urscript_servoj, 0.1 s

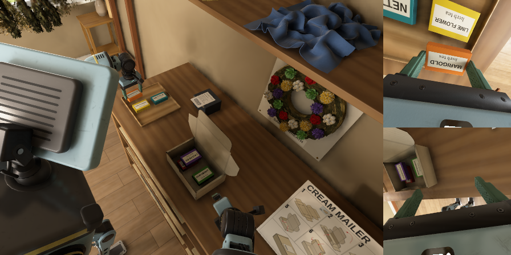R joints 139 65 -117 114 101 -56 48, 503 -271 172, 27 36 -89, -1 -93 -37, 110. L joints 101 62 -82 68 85 -85 -81, 538 539 64, -1 1 -100, -100 -8 1, 83. Torso joints 428. Base. Camera 251 -404 946, 37 50 -78, 82 -57 3
servoj([2.4193, 1.1355, -2.0355, 1.9829, 1.7714, -0.9720, 0.8322]) # right
rq_move(0) # right
servoj([1.7667, 1.0904, -1.4296, 1.1827, 1.4860, -1.4853, -1.4050]) # left
rq_move(62) # left
set_torso([0.428])
set_base([0.000, 0.000, 0.0000])

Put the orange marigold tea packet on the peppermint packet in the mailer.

servoj([1.7736, 1.0925, -1.4253, 1.1860, 1.4859, -1.4974, -1.4042]) # left
rq_move(75) # left
set_base([0.000, 0.000, 0.0004])
